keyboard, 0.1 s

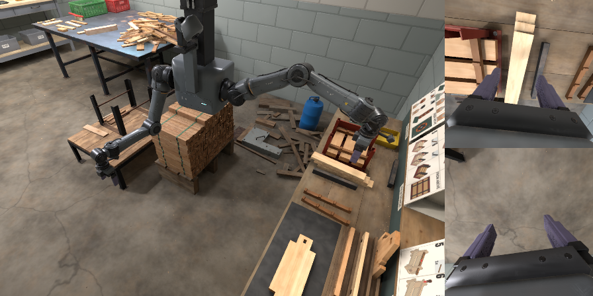R -665 1142 977, 0 100 0, 89 0 -45, 94. L 635 759 819, 0 100 0, -61 0 -79, 71. Base. Camera 1746, 1 66 75, 100 -2 0

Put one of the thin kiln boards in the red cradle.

L> a11 f14 w8
